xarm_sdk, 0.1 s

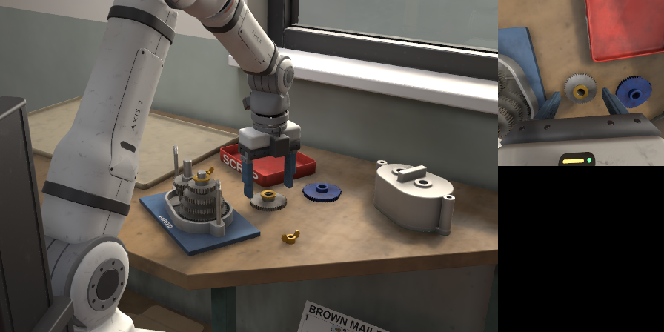R 545 -176 38, 0 0 -100, 65 -76 0, 80. Camera -571 -336 573, 90 16 -40, 18 -98 0
arm.set_servo_cartesian([545.2, -176.2, 37.7, 179.9, 0.1, 40.3])
arm.set_gripper_position(615)

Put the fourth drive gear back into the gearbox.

arm.set_servo_cartesian([546.0, -175.5, 22.4, 179.9, 0.1, 40.3])
arm.set_gripper_position(606)
